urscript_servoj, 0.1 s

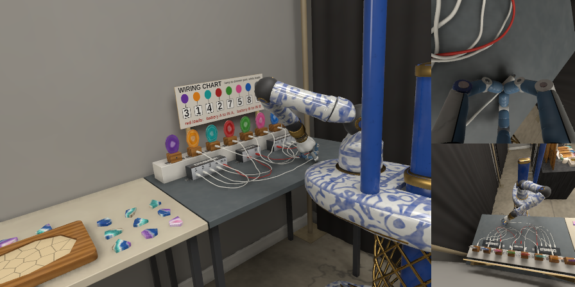R joints -38 65 -61 122 59 22 94, 427 -216 828, -1 -56 -83, -87 -41 28, 4, tips 0 -10 132, 8 5 130, -9 7 132. Torso joints 543. Base. Camera -492 943 1347, 81 -52 -26, -56 -82 -11
servoj([-0.6619, 1.1400, -1.0564, 2.1379, 1.0216, 0.3791, 1.6481])
rq_move(247)
set_thumb([0.000, -0.010, 0.132])
set_index([0.008, 0.005, 0.130])
set_middle([-0.009, 0.007, 0.132])
set_torso([0.543])
set_base([0.000, 0.000, 0.0000])

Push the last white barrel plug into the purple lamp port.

servoj([-0.6977, 1.1270, -1.1005, 2.1505, 0.9934, 0.4100, 1.6631])
rq_move(255)
set_thumb([0.000, -0.006, 0.129])
set_index([0.007, 0.004, 0.130])
set_middle([-0.004, 0.003, 0.128])
set_base([0.000, 0.000, 0.0001])
